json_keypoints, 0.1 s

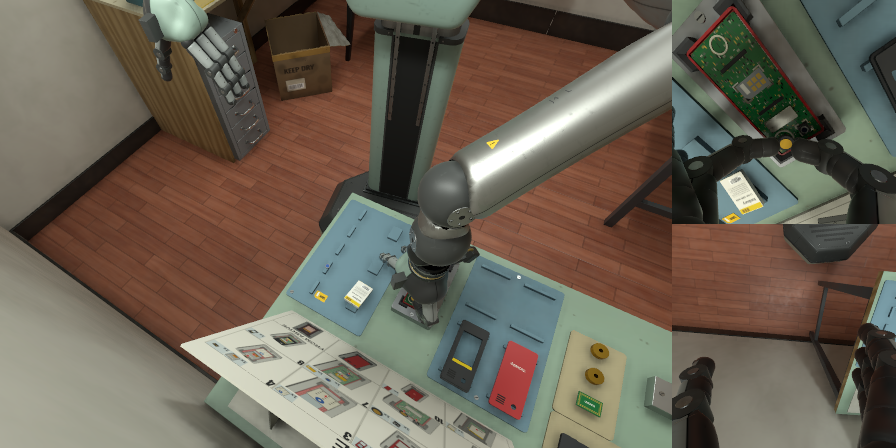R 401 -290 286, 0 0 -100, 0 100 0, 126, tips 0 -75 145, 23 74 147, 0 74 147, -23 74 147. L 557 170 27, -2 -2 -100, 78 62 -3, 9, tips 0 15 129, 23 -96 135, 0 -11 131, -23 -95 136. Base. Camera 825 151 660, -49 -23 -84, -36 93 -5
{"right": {"points": [401.2, -290.2, 406.3, 400.9, -363.2, 286.3, 401.0, -217.1, 286.4], "thumb": [0.0, -75.3, 145.1], "index": [23.0, 73.7, 146.7], "middle": [0.0, 73.7, 146.7], "ring": [-23.0, 73.7, 146.7]}, "left": {"points": [559.5, 172.2, 146.9, 567.9, 179.3, 26.5, 545.4, 161.4, 27.3], "thumb": [0.0, 15.4, 129.1], "index": [23.0, -95.6, 134.6], "middle": [0.0, -11.1, 130.6], "ring": [-23.0, -94.9, 135.5]}, "base": [0.0, 0.0, 0.000]}

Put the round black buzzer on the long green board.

{"right": {"points": [401.3, -290.2, 406.3, 401.0, -363.1, 286.2, 401.1, -217.0, 286.4], "index": [23.0, 73.6, 146.8], "middle": [0.0, 73.6, 146.8], "ring": [-23.0, 73.6, 146.8]}, "left": {"points": [558.0, 170.1, 144.6, 565.3, 177.3, 24.3, 545.5, 161.6, 24.9], "thumb": [0.0, 13.5, 128.2], "index": [23.0, -95.4, 134.7], "middle": [0.0, -9.0, 129.6], "ring": [-23.0, -95.6, 134.8]}, "base": [0.0, 0.1, 0.000]}
